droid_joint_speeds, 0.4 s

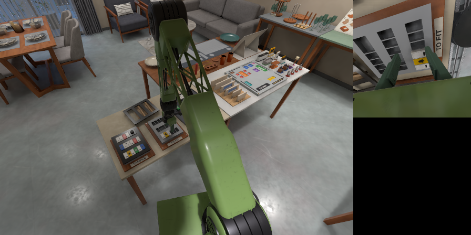R joints -9 58 122 2 0 -107, 712 103 75, 0 0 -100, -92 -40 0, 60. Torso joints 869. Head -11 49. Camera 17 180 987, 65 -12 -75, -18 -98 0

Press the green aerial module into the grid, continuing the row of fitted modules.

[0.04, -0.01, -0.07, -0.16, 0.09, 0.12, 0.43, 0.000, 0.00, 0.00]
